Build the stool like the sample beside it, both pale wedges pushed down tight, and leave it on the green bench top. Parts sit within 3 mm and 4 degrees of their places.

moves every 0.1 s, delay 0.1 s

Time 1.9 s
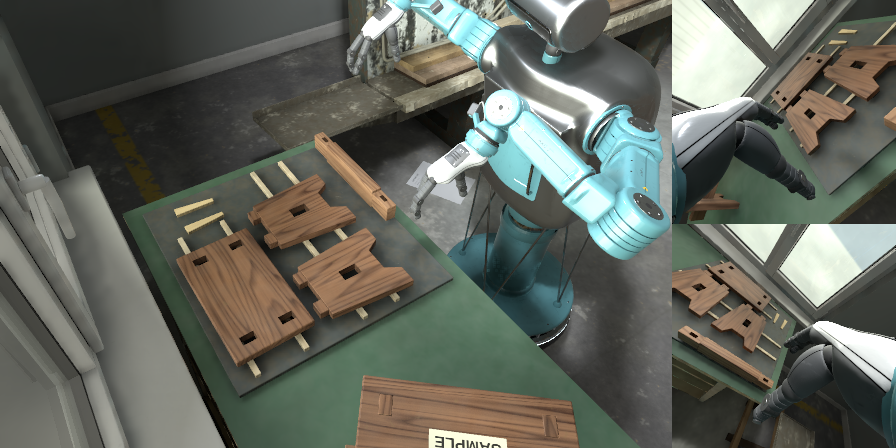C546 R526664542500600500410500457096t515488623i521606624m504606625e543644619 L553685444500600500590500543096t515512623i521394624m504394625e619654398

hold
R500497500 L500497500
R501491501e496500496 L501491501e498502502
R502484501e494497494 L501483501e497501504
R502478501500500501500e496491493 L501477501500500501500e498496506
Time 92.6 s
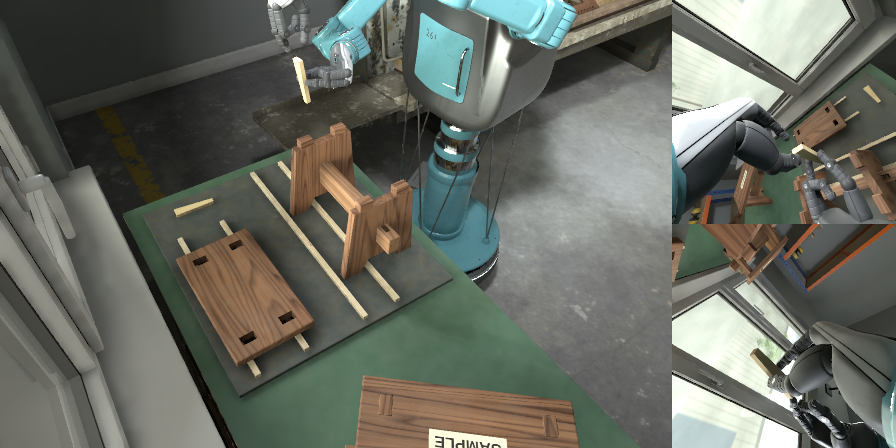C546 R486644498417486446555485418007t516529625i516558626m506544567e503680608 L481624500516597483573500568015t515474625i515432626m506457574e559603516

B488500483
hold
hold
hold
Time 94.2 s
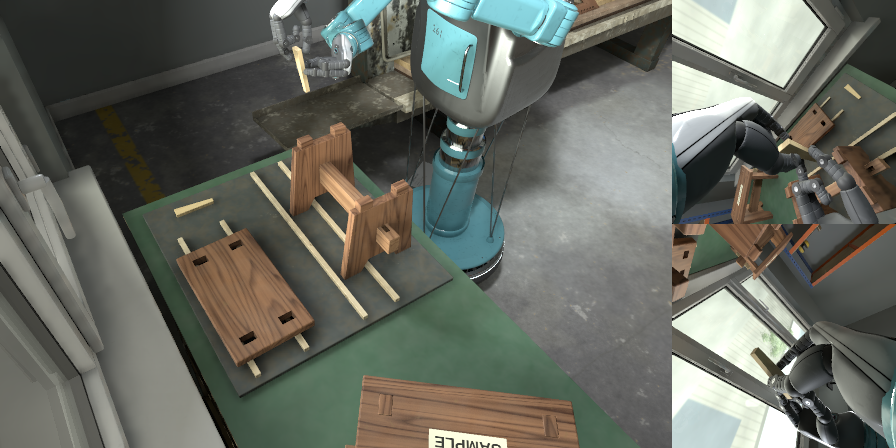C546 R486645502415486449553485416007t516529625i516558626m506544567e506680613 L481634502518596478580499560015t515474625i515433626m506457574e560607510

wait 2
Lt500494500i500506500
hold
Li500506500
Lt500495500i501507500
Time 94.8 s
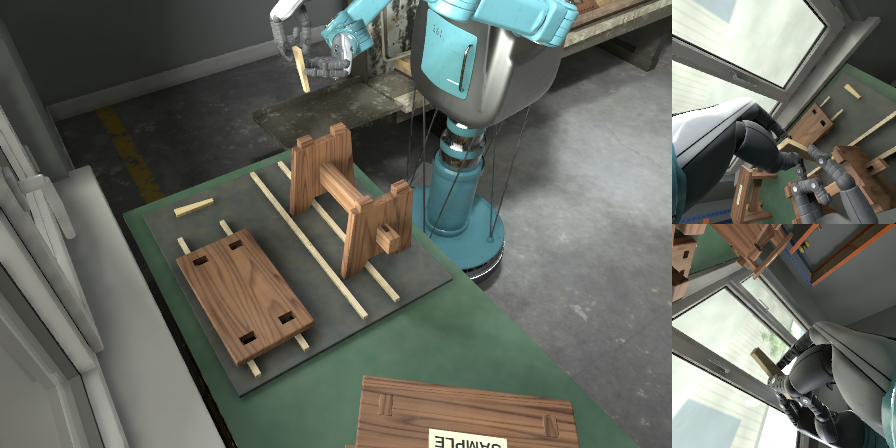C546 R486645502415486449553485416007t516529625i516558626m506544567e506680613 L481635502518596479580499560008t515469625i515438626m506457574e560607510

Lt500495500i501506500
Lt500495500i501507500
Lt500495500i501507500
Lt500495498i501507497
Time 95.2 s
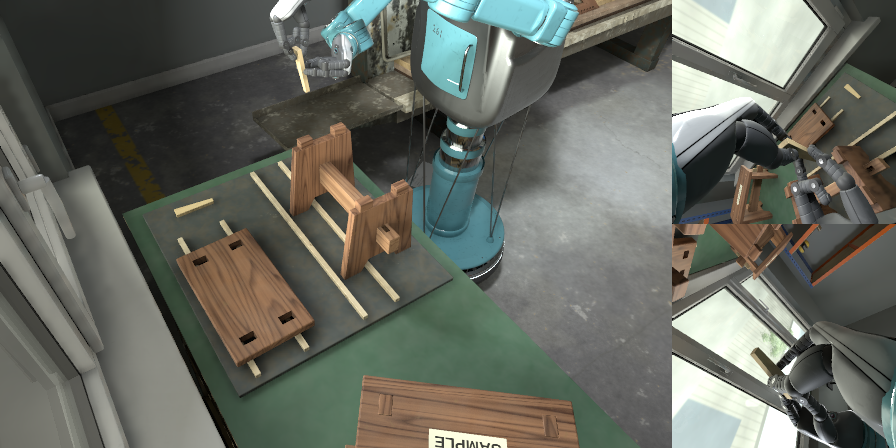C546 R486645502415486449553485416007t516529625i516558626m506544567e506680613 L481635502518596479580499560001t515465625i516443627m506457574e560607510

Lt501487495i502514494m500500497
Lt502479491i503521490
Lt503477491i504521490m500500497
Li503522490m500500497
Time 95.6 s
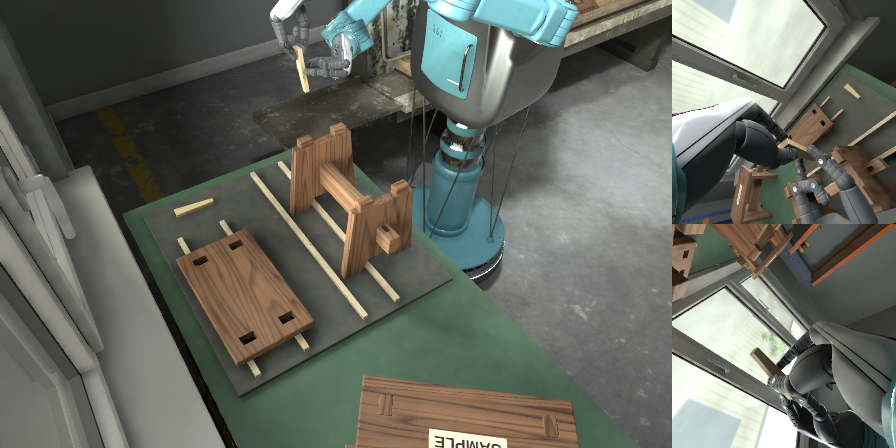C546 R486644502415486449553485416007t516529625i516558626m506544567e506680613 L481635502518596479580499560000t515464624i519445626m506456572e560607510

Lm500500497
Lm500500497
Lm500500497
hold
Lm500500497
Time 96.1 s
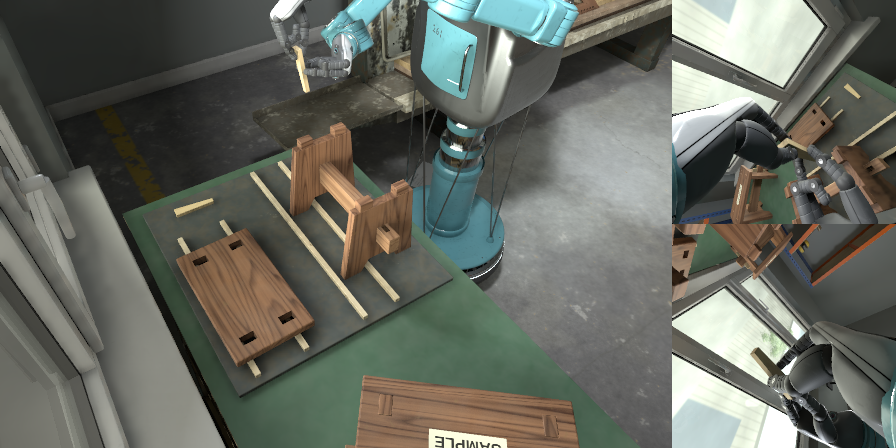C546 R486645502415486449553485416007t516529625i516558626m506544567e506680613 L481635502518596479580499560000t515464624i517445626m506456567e560607510

L500499500
Lm500500497
hold
hold
Rt500503500i501496499 Lm500499499
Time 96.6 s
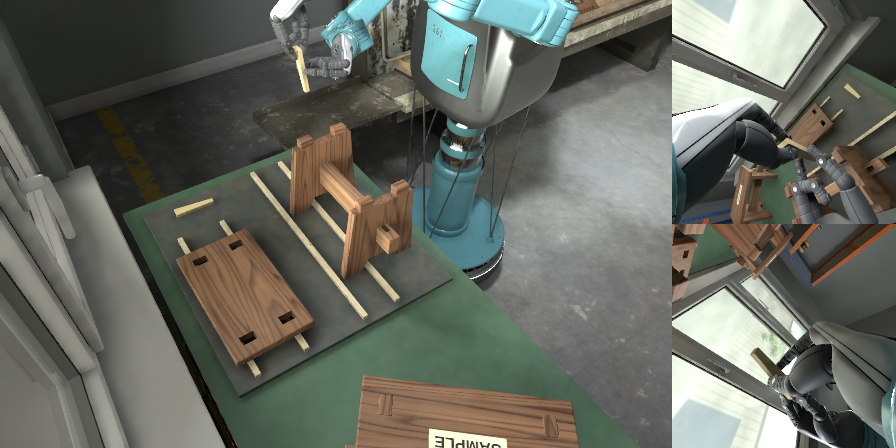C546 R486644502415486449553485416007t516529625i516558626m506544567e506680613 L481635502518596479580499560000t515464624i517445626m506456564e560607510

Rt501500500i500499500
Rt500499500i500501500
Rt500499500i499502500
Rt500498500i500502500
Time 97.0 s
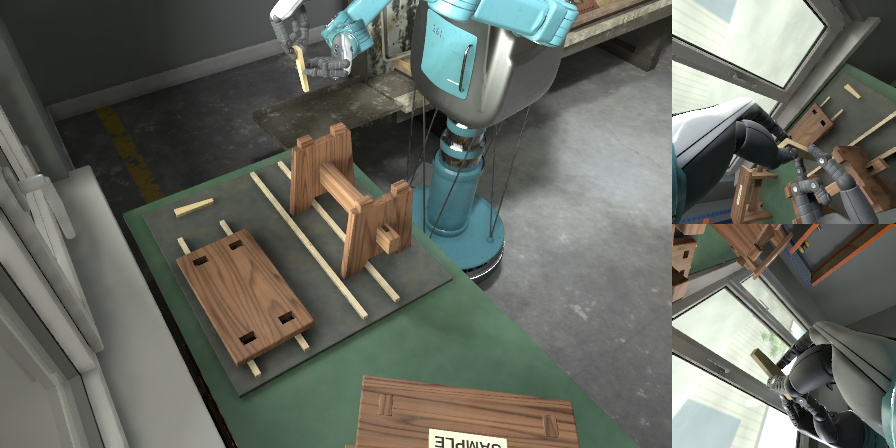C546 R486645502415486449553485416009t516527625i516559626m506544567e506680613 L481634502518596479580499560000t515464624i517445626m506455563e560607510

Rt500497500i499503500
Rt500493499i500511499m500500502
Rt500493499i500512499m500501503
Rt500497499i500509499m500501504
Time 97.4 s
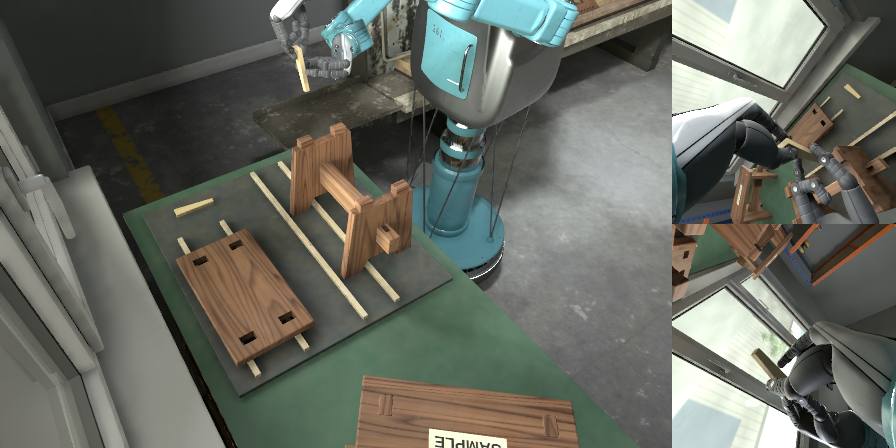C546 R486645502415486449553485416019t516522624i515568625m506544568e506680613 L481634502518596479580499560000t515464624i517445626m506455563e560607510

Rt499500500m500501503
hold
Rt500501500m500500502
R506501506t500501500
R517503515500501498500
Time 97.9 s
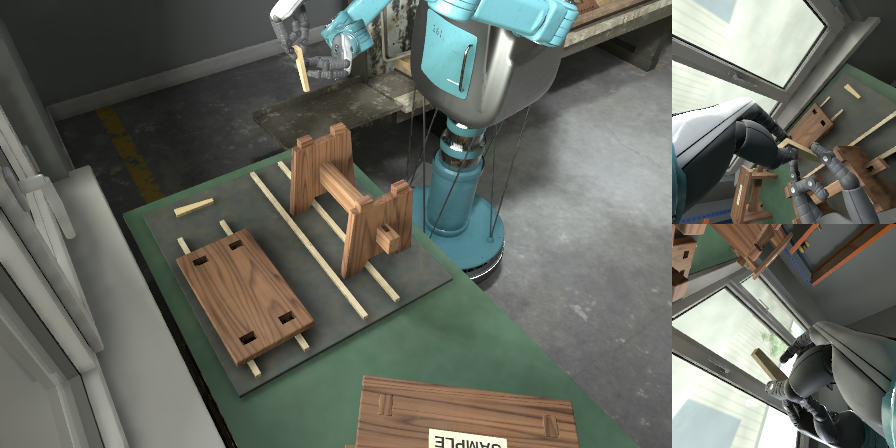C546 R486645502415486449553485416022t515522624i515572625m506545572e506681614 L481634502518596479580499560000t515464624i517445626m506455563e560607510

R518506526501502494500m500500501
R508506536503504488500
R495506540504505484500m500499501
R488506539504505482500m500499501
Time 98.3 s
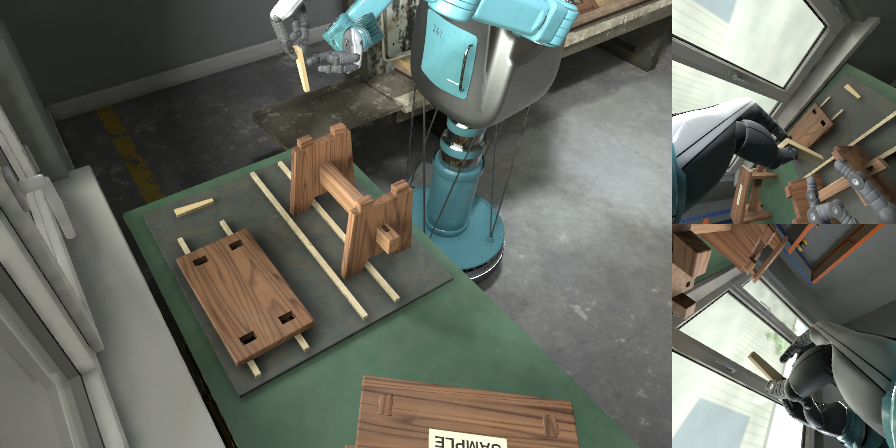C546 R491647515412498452547481414021t515522624i515572625m506544573e506685621 L481634502518596479580499560000t515464624i517445626m506455563e560607510

R485506538503506482500
R485506538503506482500m500500501
R484506537504506482500
R484505537504506482500
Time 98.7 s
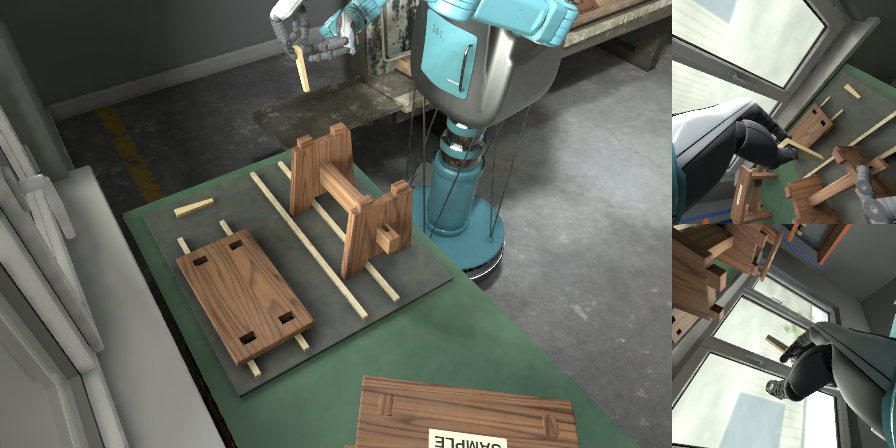C546 R485651531412524460534474410021t515522624i515572625m507544574e504685630 L481634502518596479580499560000t515464624i517445626m506455563e560607510

R484505537504506481500
R483505537504506481500 Lt504478491
R483506537504506482500
R483506537504506482500
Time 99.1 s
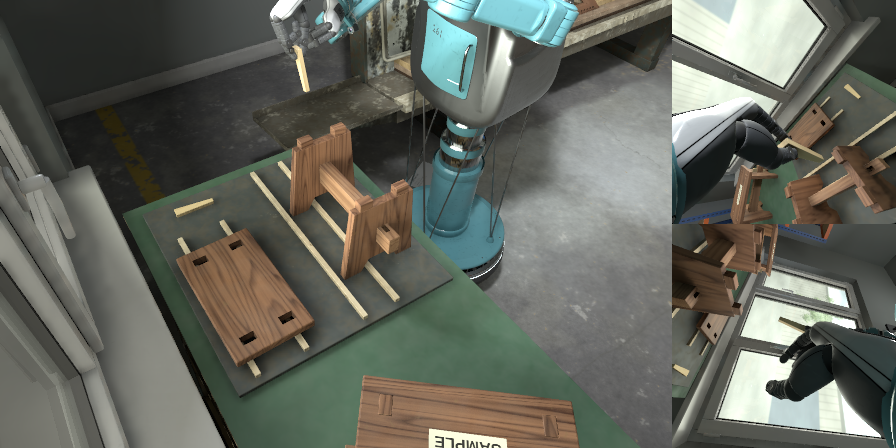C546 R479654548419549469519472406021t515522624i515572625m507544574e501683638 L481634502518596479580499560000t515464624i517445626m506455563e560607510

R483506538504506482500
R483506537504506482500
R482506537504506482500 L499503502498500502500
R482506537504506482500 L497510505495501504500
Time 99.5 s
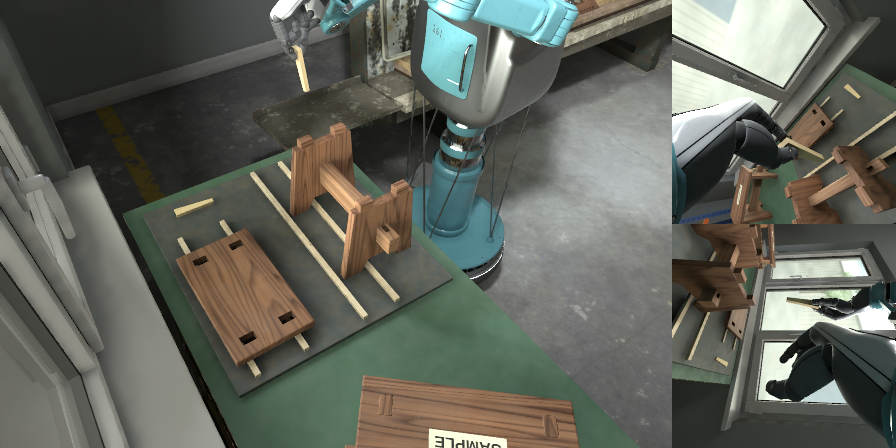C546 R473658564432570478504474404021t515522624i515572625m507544574e499680648 L481634502517596478580499560000t516464624i517445626m506455563e560607509

R482506537504506482500 L499519511492501507500
R482506537504506482500 L505527519489500510500
R482507537504506482500 L511532525487500511500e506506486
R482507537504506482500 L513535527487501511500e502505493
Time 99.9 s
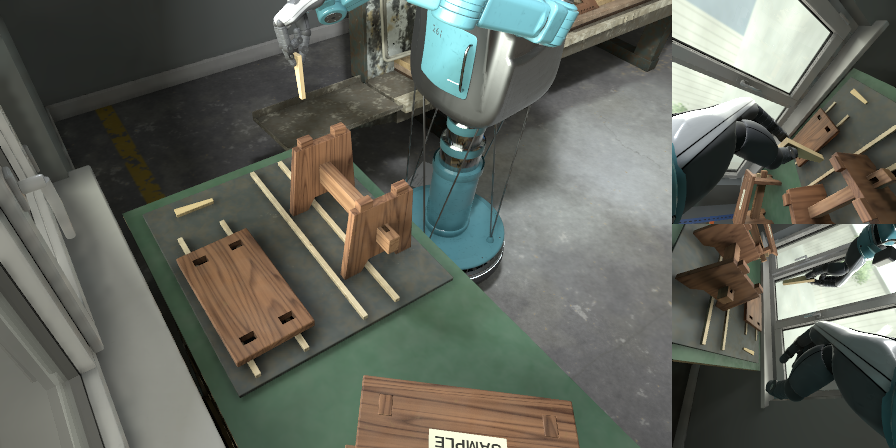C546 R466661581452587487489479403021t515522624i515572625m507544574e498677657 L481643508506594466579517559000t516464624i517445626m506455563e562610503

R482507537504506482500 L512537524488501510500
R483507536504505483500 L511540518490500509500
R484507532504505484500e498489517 L509541511493500506500
R485506529503505486500e498485521 L507539505496500504500
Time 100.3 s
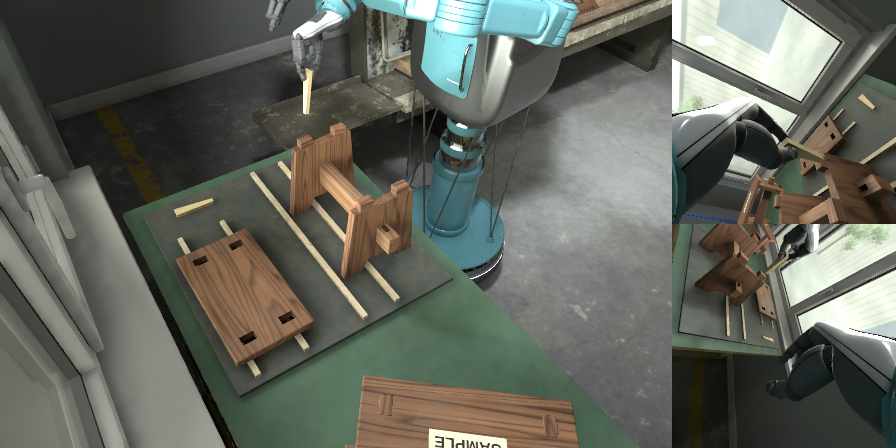C546 R460664597475597494478489403021t515522624i515572625m507544574e498673664 L486659516492587451576538553000t516464624i517445626m506455563e561616502

R487505526503504487500e499486518 L506534502497500503500
R489504524502503489500e499488513 L505530501497500502500
R490504520502503491500e500488514 L504526500498500501500
R491504517502503492500e500488513 L503523500498500501500
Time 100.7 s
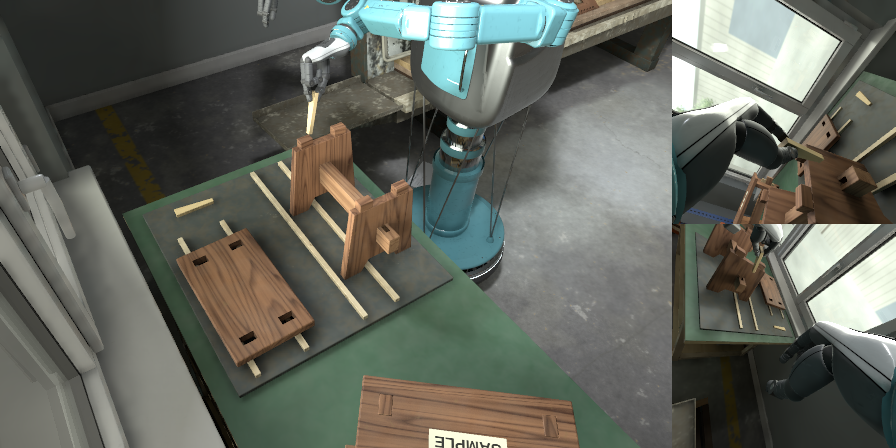C546 R455667608493600498471496404021t515522624i515572625m507544574e497667671 L488673517488584446574543551000t516464624i517445626m506455563e559623502

R494502511502502494500 L502516500
R498501505
hold
hold
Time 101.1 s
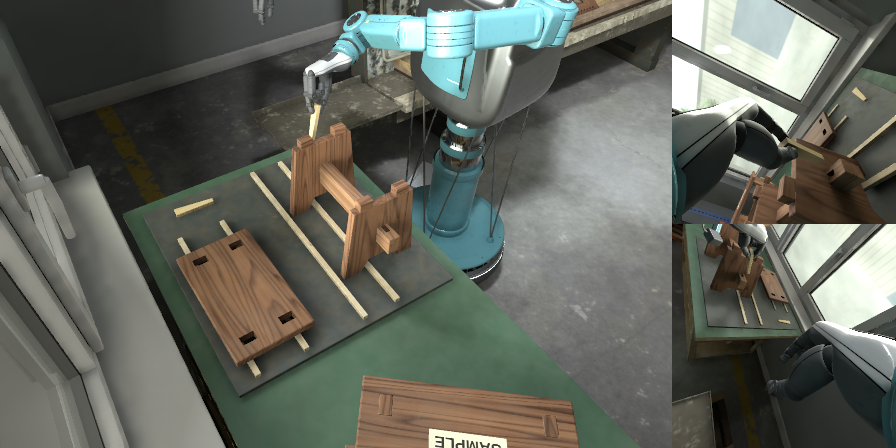C546 R454668612500600500469500405021t515522624i515572625m507544574e497665673 L489679517487583445574545551000t516464624i517445626m506455563e558625503

L503504497
L505509493500501500500
L506511491499502499500
L505510492499502499500
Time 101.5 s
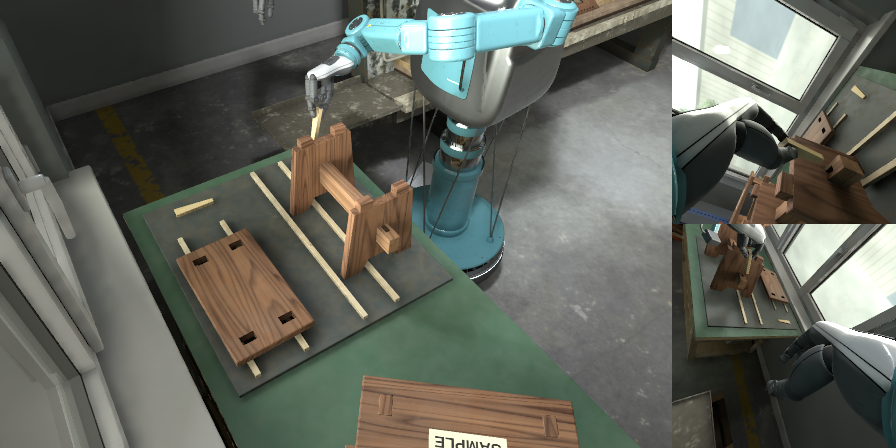C546 R454668612500600500469500405021t515522624i515572625m507544574e497665673 L491682514487582445574545549000t516464624i517445626m506455563e559627500

L503510496
L501508498
L501507499
L501506500
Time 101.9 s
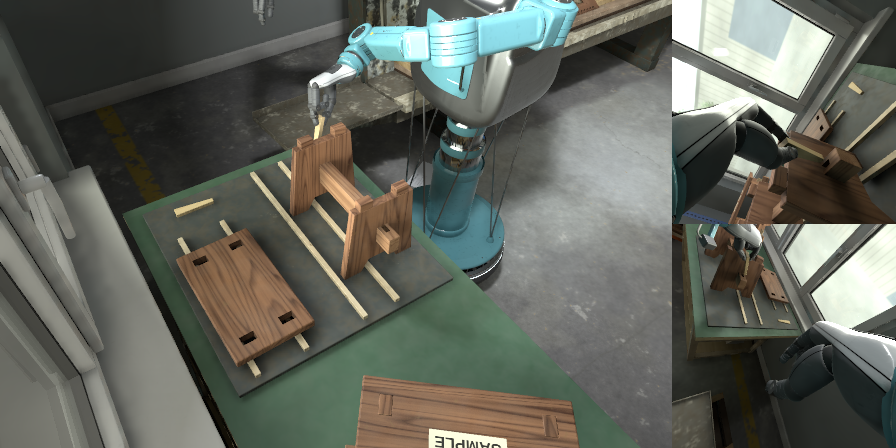C546 R454668612500600500469500405021t515522624i515572625m507544574e497665673 L491685513487582445575545548000t516464624i517445626m506455563e560629499

L503504502
L505502503
L504501503502501498500e501496499
L501500501503501495500
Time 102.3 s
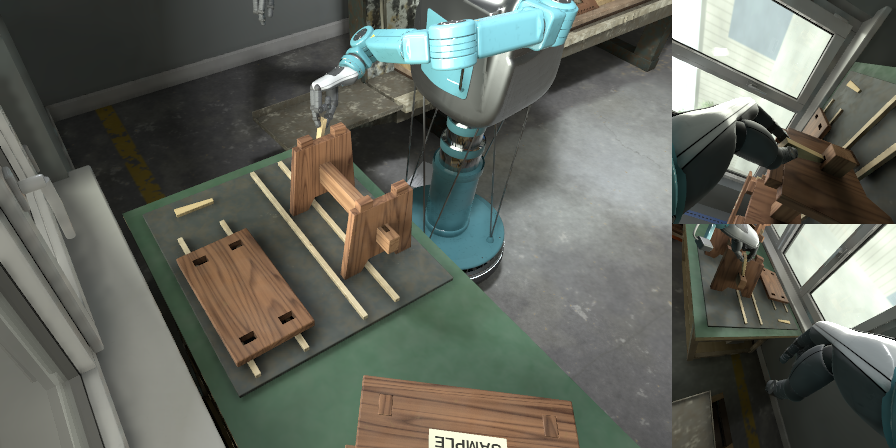C546 R454668612500600500469500405021t515522624i515572625m507544574e497665673 L493687514487583446576543549000t516464624i517445626m506455563e560629499

L498498498504500493500
L495498496505500492500
L493498495506500492500
L493499495507500493500
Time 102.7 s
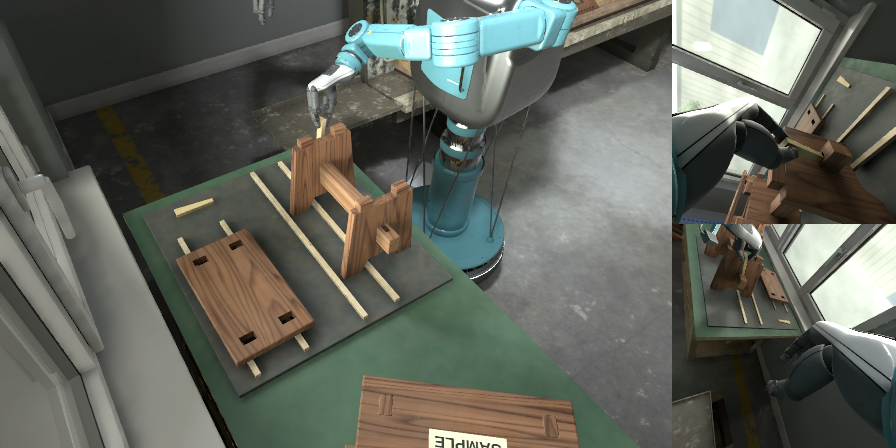C546 R454667612500600500469500405021t515522624i515572625m507544574e497665673 L491686513497587451580531551000t516464624i517445626m506455563e561627498

L492500493509499492500
L492501490510499491500
L492502489509498493500
L494505490508496495500
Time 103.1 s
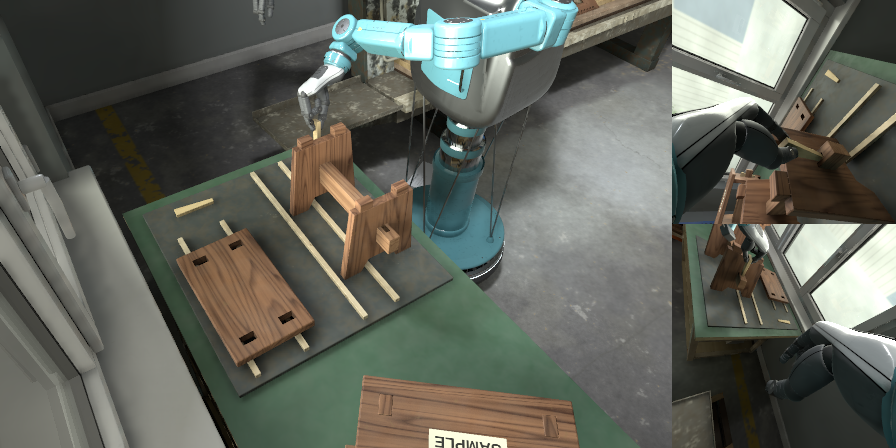C546 R454667612500600500469500405021t515522624i515572625m507544574e497665673 L488686510508593463582515555000t516464624i517445626m506455563e561628497

L498508493506497498500
L500511495503499500500
hold
hold
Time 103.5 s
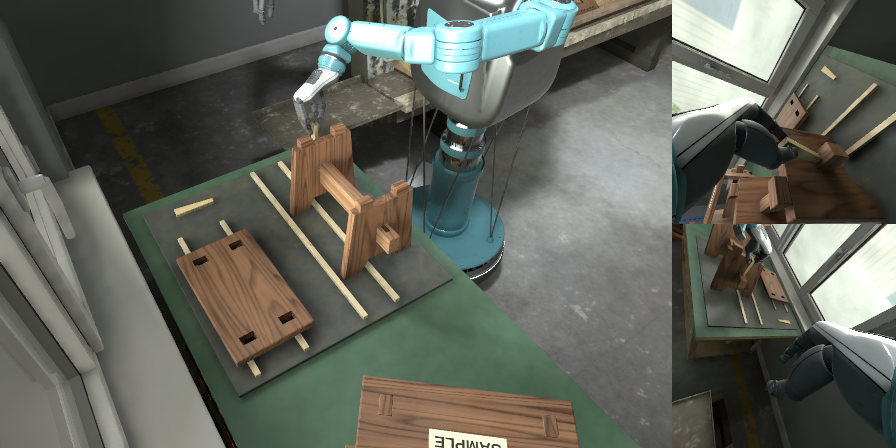C546 R454668612500600500469500405021t515522624i515572625m507544574e497665673 L487687508510594468581511558000t516463624i517445626m506455563e562629496

hold
L503511496502504501500t504470486i506531483
L505517494504507502500t505468484i507534480e511505485
L505520493505505503500t505467484e512506485
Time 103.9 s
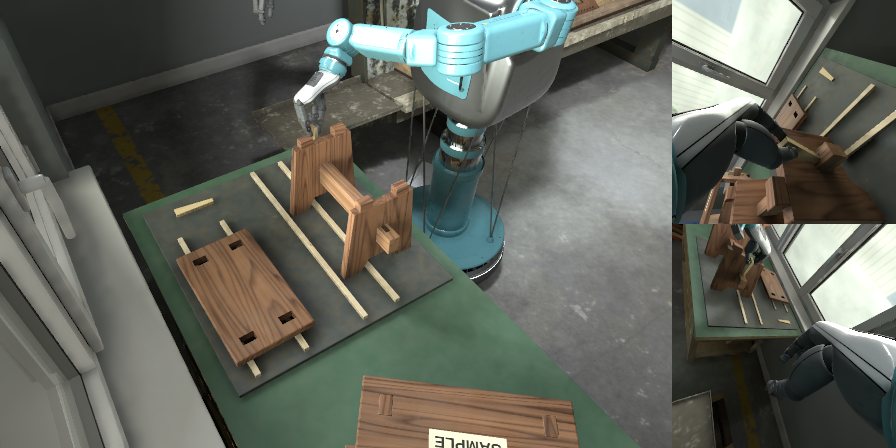C546 R454667612500600500469500405021t515522624i515572625m507544574e497665673 L488690507507595471583511554000t516463624i516445626m506455563e564630493

L504520494505502503500
L504521495505500502500
L504521496504500502500
L502521497
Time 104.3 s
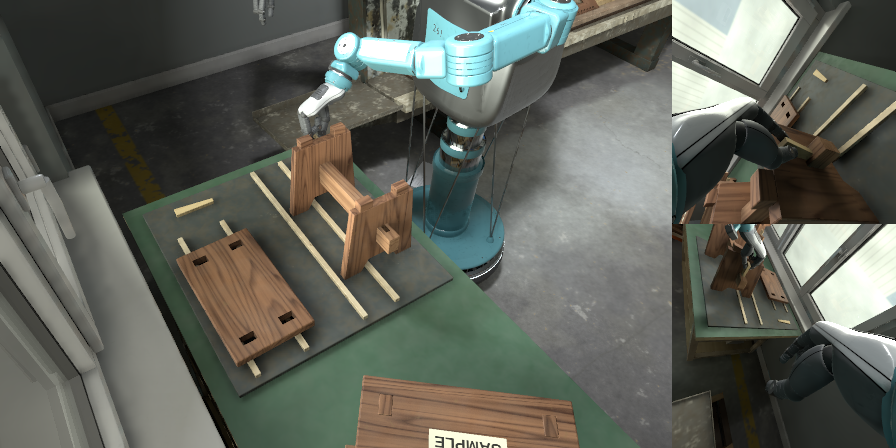C546 R454667612500600500469500405021t515522624i515572625m507544574e497665673 L489696506502597477584510554000t516463624i516445626m506455563e567633489

L502521498501500501500
L502518499
L502514499
L501511499
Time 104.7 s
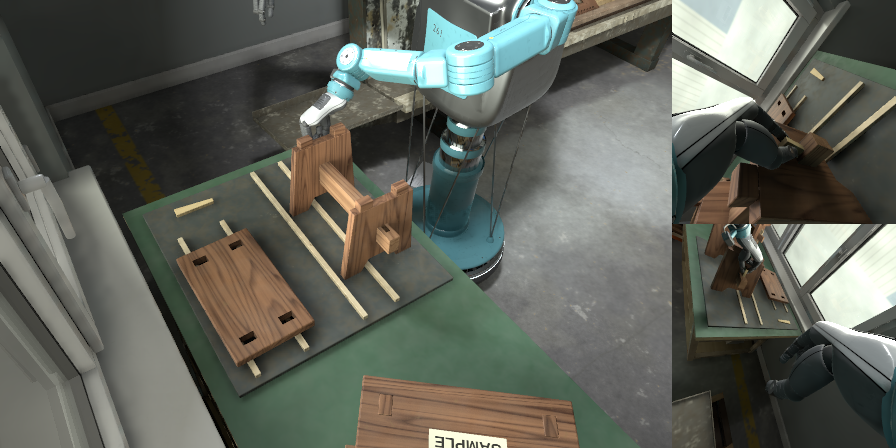C546 R454667612500600500469500405021t515522624i515572625m507544574e497665673 L489701505501598478584511554000t516463624i516445626m506455563e568636488

L501510499
hold
hold
hold
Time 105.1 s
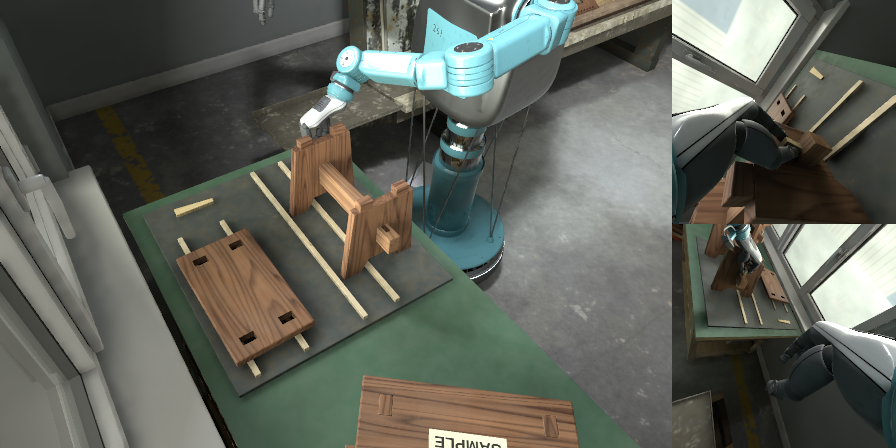C546 R454667612500600500469500405021t515522624i515572625m507544574e497665673 L489701505501598478584511554000t516463624i516445626m506455563e567637489

L501508500
L502509500
L502509500
L502508500501500499500
hold
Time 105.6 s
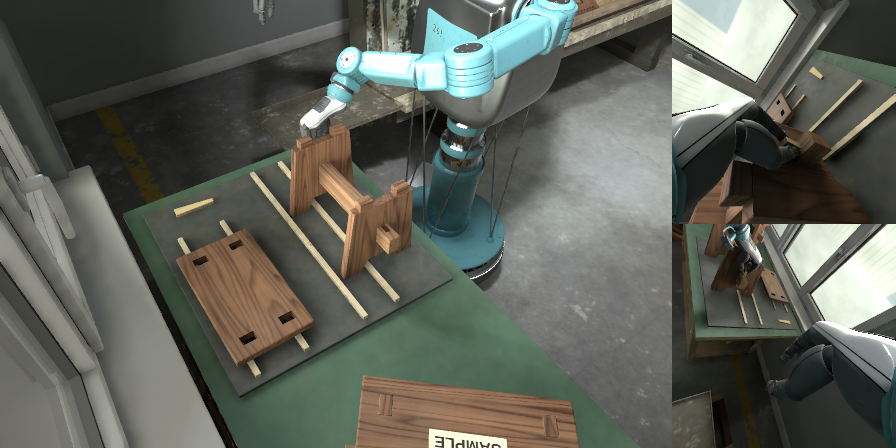C546 R454667612500600500469500405021t515522624i515572625m507544574e497665673 L489702505501598478584511554000t516463624i516445626m506455563e567637489

hold
hold
L501508500
hold
hold
L502508500
L502509500
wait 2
L502509500
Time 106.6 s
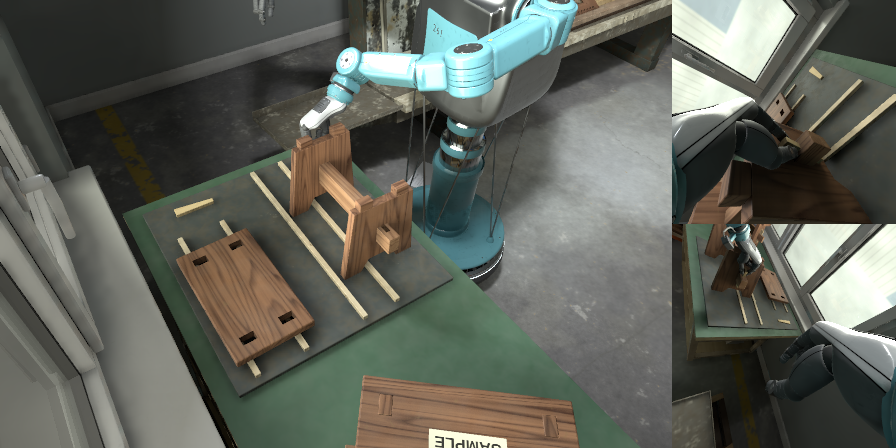C546 R454667612500600500469500405021t515522624i515572625m507544574e497665673 L489702505501598478584511554000t516463624i516445626m506455563e567637489

hold
hold
L499501499500500500500
hold
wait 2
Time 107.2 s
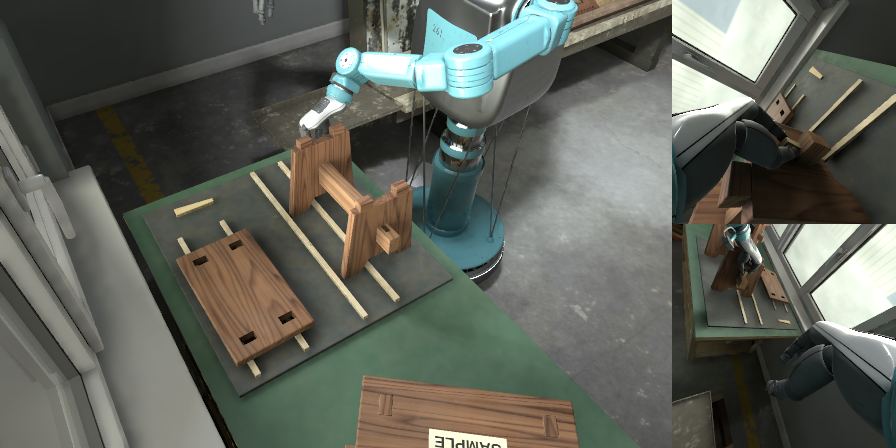C546 R454667612500600500469500405021t515522624i515572625m507544574e497665673 L489702505501598478584511554000t516463624i516445626m506455563e567637489

hold
L500500500
hold
Lt504467484i508535480
hold
Lt503473488i506529485
Lt501489497i502512496
Lt500501500i500499500
Lt500501500
Lt500502499i500499499
Li500499499
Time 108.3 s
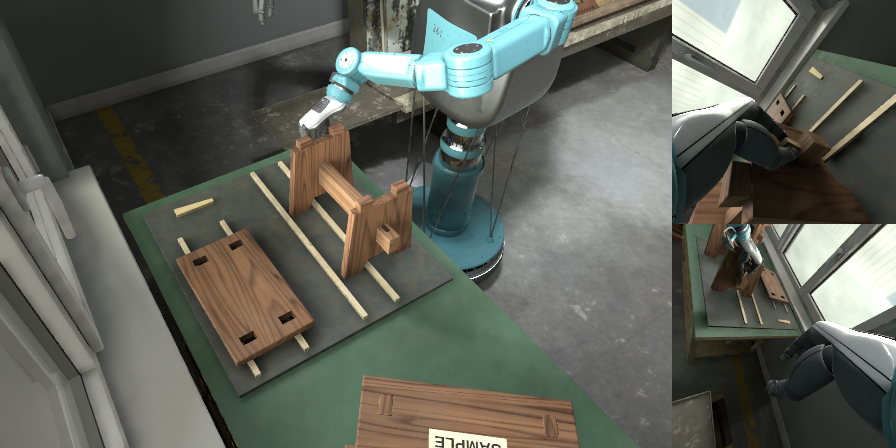C546 R454667612500600500469500405021t515522624i515572625m507544574e497665673 L489702505501598478584511554001t516465624i516443626m506455563e567637489

Lt500505500i499495500m500500501
Lt500510500i499488499m500502504
Lt500510501i499488500m500503506
Lt500506501i500492500m500501510
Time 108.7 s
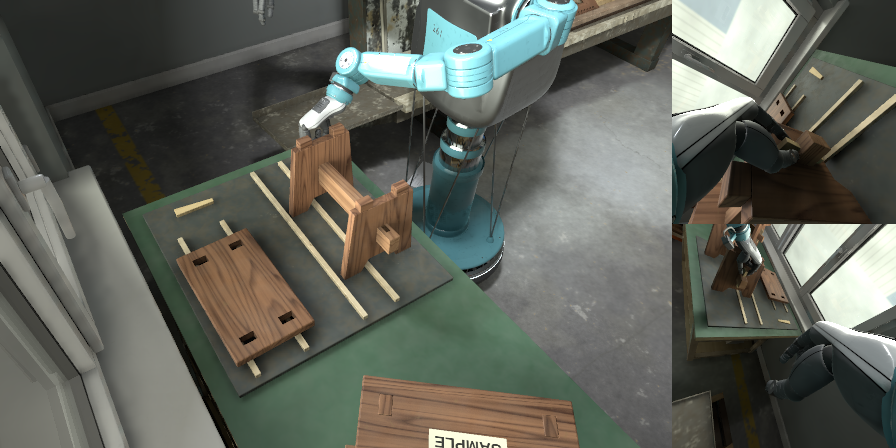C546 R454667612500600500469500405021t515522624i515572625m507544574e497665673 L489702505501598478584511554011t516472624i515435625m506457565e567637489

Li500498500
Lm500499507
L500499500m500498507
L498491503m500498506
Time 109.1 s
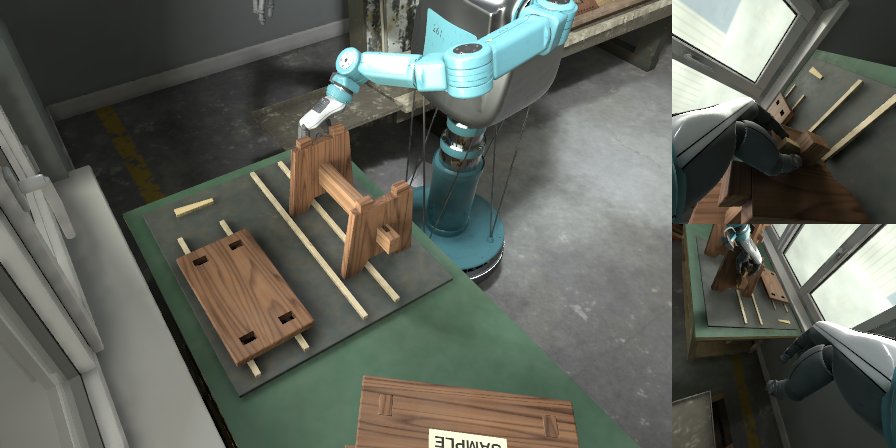C546 R454667612500600500469500405021t515522624i515572625m507544574e497665673 L489702505501598478584511554017t515476625i515431625m506457575e567637489

L496481508m500498504
L492471514m500500501
L489463518m500500498
L489462516e492478512
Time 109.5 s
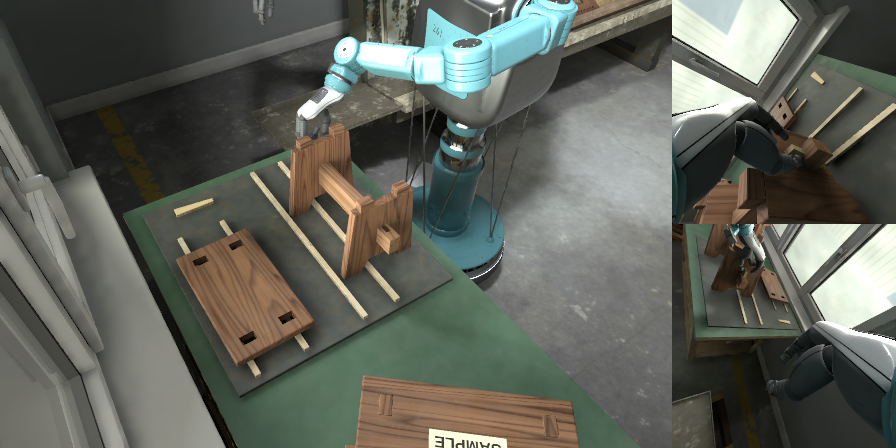C546 R454667612500600500469500405021t515522624i515572625m507544574e497665673 L486693509501598478584511554018t515476625i515431625m506456579e565632492

L492464512m500501498
L496467506m500501498
R500500500 L498471502m500501498
L500483500m500500498
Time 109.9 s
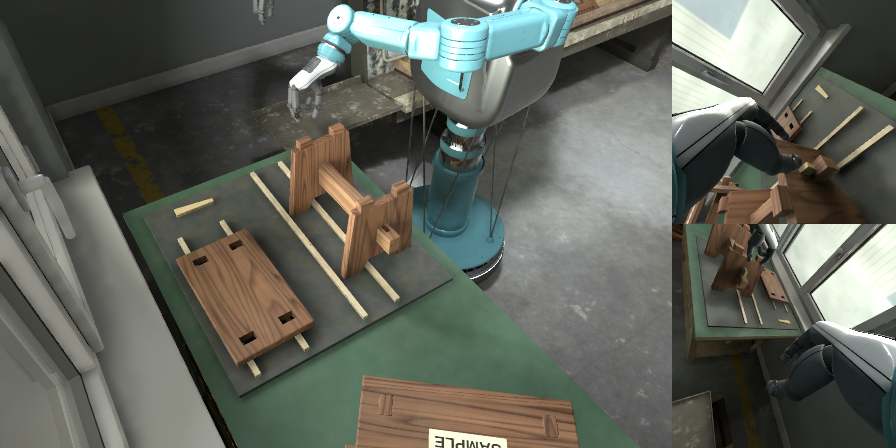C546 R454668612500600500469500405021t515522624i515572625m507544574e497665673 L484678514501598478584511554017t515476625i515431625m506457577e564625495

L500494500m500500498
hold
L500500500
hold
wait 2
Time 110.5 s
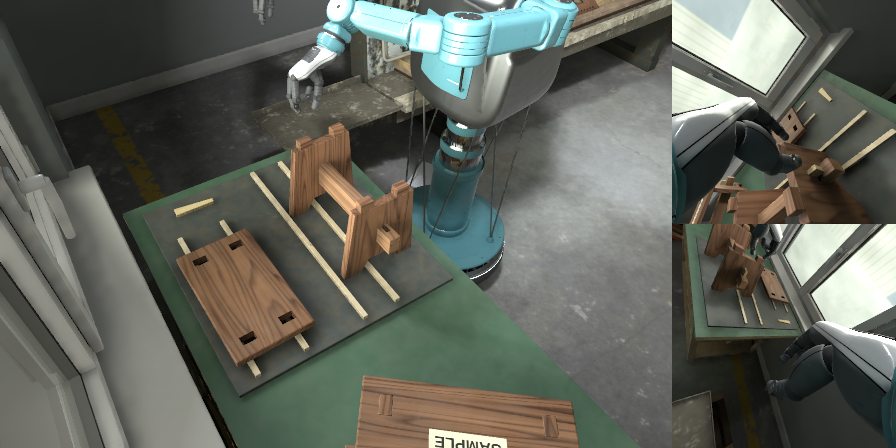C546 R454668612500600500469500405021t515522624i515572625m507544574e497665673 L484675514501598478584511554017t515476625i515431625m506457575e564624495

L500501501
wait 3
B503501503
B512504514
B525508531
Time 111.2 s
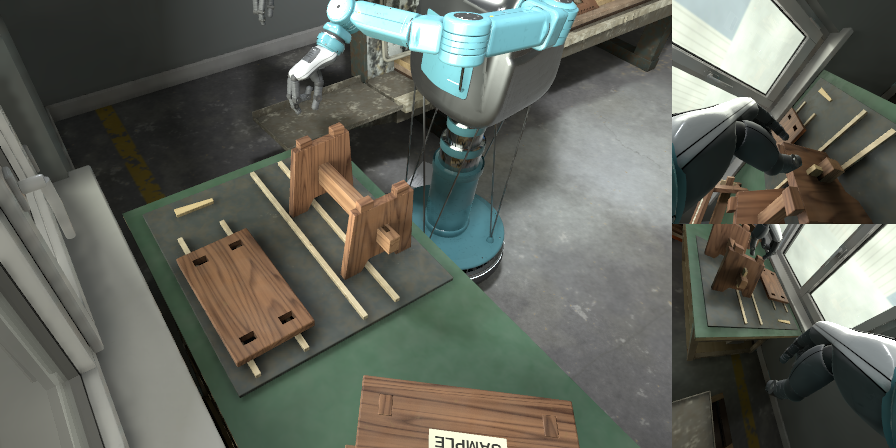C546 R453667610500600500469500405021t515522624i515572625m507544574e495665669 L484675513501598478583511554017t515476625i515431625m506457575e564624492

R499501497500500500500 B537513546
B547517558
B553519565
B554520567
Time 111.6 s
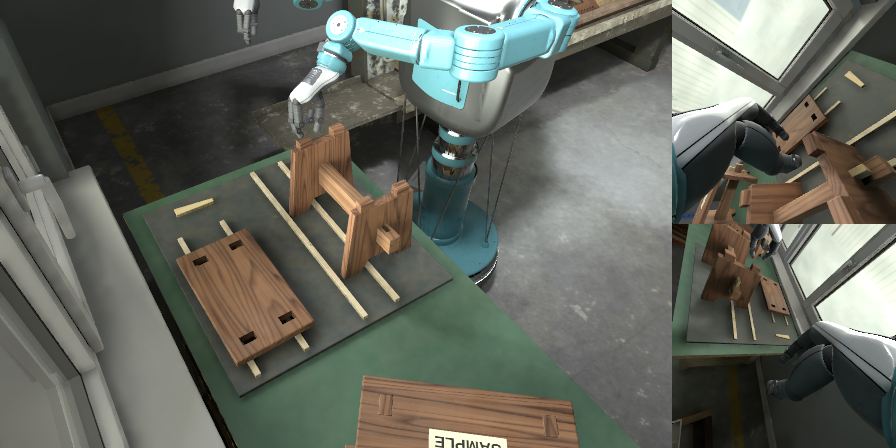C546 R442668573500600500484500401021t515522624i515572625m507544574e473665634 L487675480505598479574511566017t515476625i515431625m506457574e570624470

R500500499 B552519565
B546517558
L501499501 B536513546
B524509530
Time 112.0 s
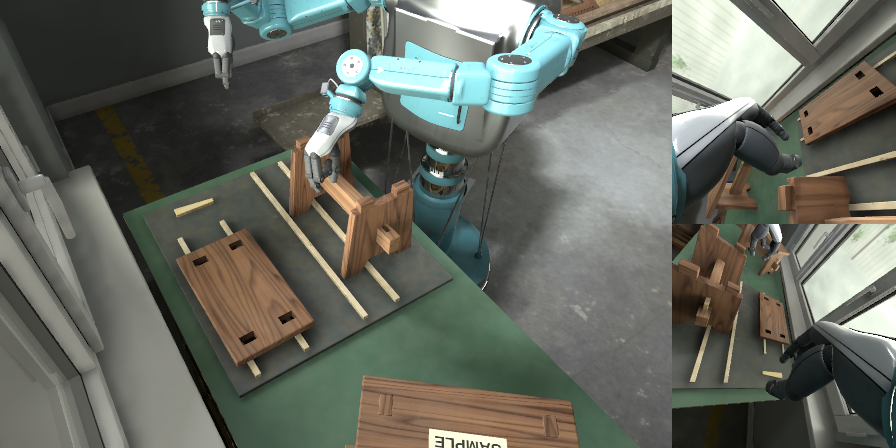C546 R437668523500600500503500400021t515522624i515572625m507544574e456665592 L498676441509598480561511579017t515476625i515431625m506457574e581624449

B511504514
hold
hold
hold
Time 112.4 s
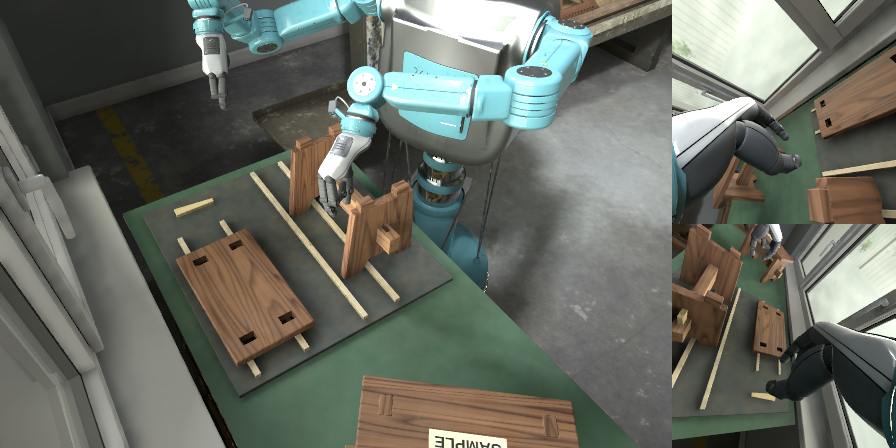C546 R437667513500600500507500400021t515522624i515572625m507544574e454665586 L501675433509598480557511581017t515476625i515431625m506457574e583624446

hold
hold
hold
R492509494499496503500t500501500 L508491500503500503500t500499499
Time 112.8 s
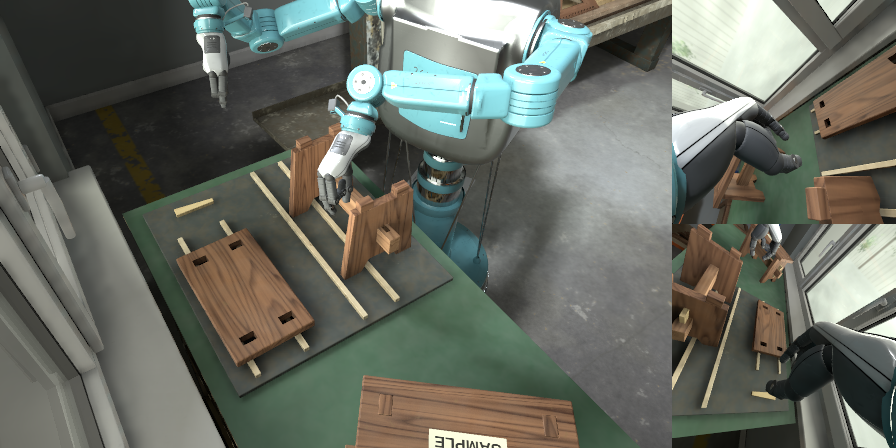C546 R437668513500600500506500400021t515522624i515572625m507544574e454665586 L501675434509598480557511581017t515476625i515431625m506457574e583624446

R483519487498491505500t500502500i500499500 L516483499506500506500i500501500
R477527482498488507500t500506499i500495499m500500498 L523476497508499508500
R473531479498486509500t500501500i500501500m499500500 L526472497510499509500
R471534478497485510500t500504500i500497500m500500499 L528469498511499510500
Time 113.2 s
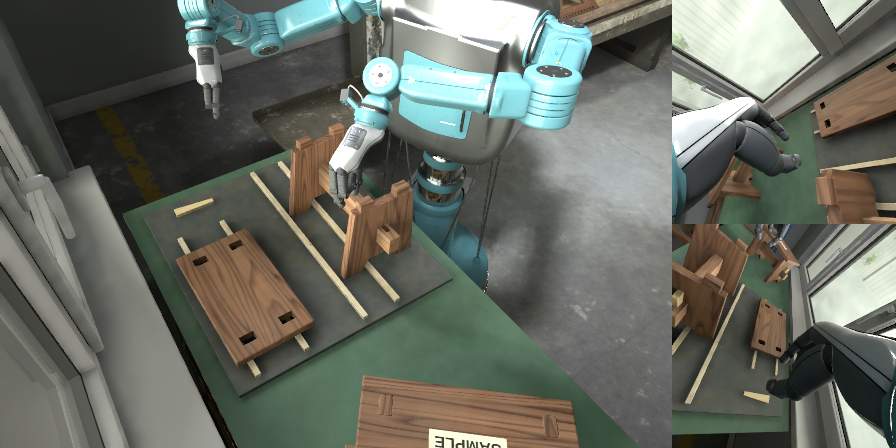C546 R429676507492600497520499402016t515525624i515569625m507544573e455667581 L508668433501599489556509582016t516475624i515432625m506457574e596622440

R472536479497486509500t500498501i500501501m500500501 L529469498511499511500
R475540482497488508500t500502500i500498500 L529470497511499511500e544495493
R479544485498490507500t500498500i499500500 L529471497511499510500
R486547490499493505500t500498500 L527472498510500509500
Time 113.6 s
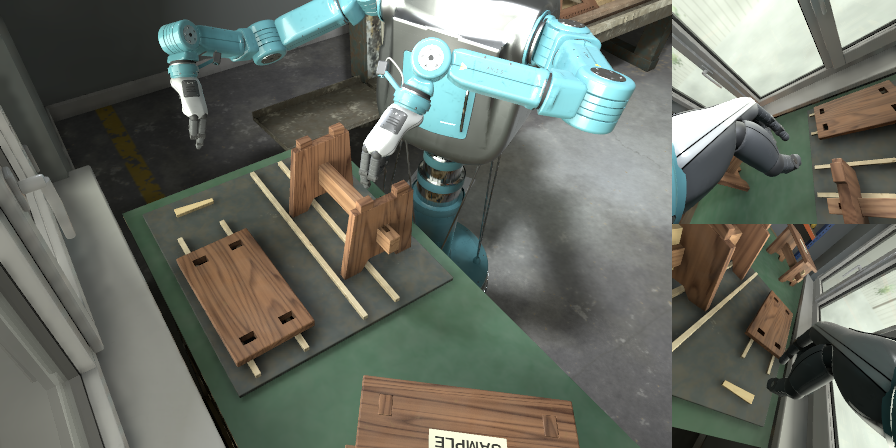C546 R417692499482598491539499408016t515526624i515570625m506544574e456669574 L520655432485599505554504584016t516475624i515432625m506457574e614620436

R492547494499496504500 L524474498509500508500
R496545497499497503500 L522477499509499508500
R497540498 L521479499508499507500
R498535498 L518481498507500507500
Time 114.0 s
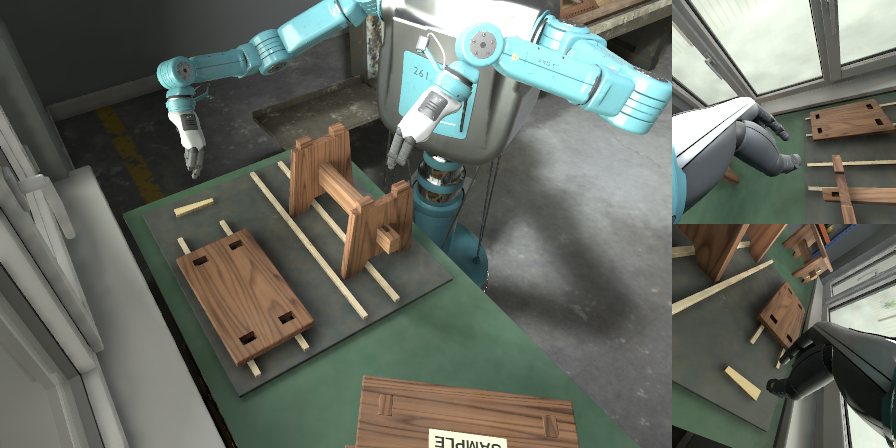C546 R414712497478597489545500411018t515524624i515570625m506544574e459675572 L530644432473594518553499585016t516475624i515432625m506457574e627621436

R498532498500499501500 L516483498506500506500
R498528499 L514486499505500505500
R499522499 L512488499505500504500
R499512500 L507493499
